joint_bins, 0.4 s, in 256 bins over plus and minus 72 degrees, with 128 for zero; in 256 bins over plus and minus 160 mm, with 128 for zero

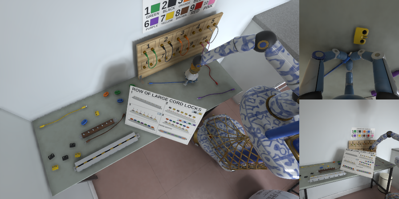R joints -28 65 22 82 -33 40 -119, 457 358 -1, 1 -1 -100, -100 -6 -1, 10, tips 0 -14 132, 10 6 132, -11 6 131. Torso joints 586. Base. Camera -27 850 1016, 38 -16 -91, -29 -96 4

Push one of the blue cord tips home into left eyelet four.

128 128 128 128 128 128 128 19 128 123 130 130 131 130 126 131 129 128 128 128 128
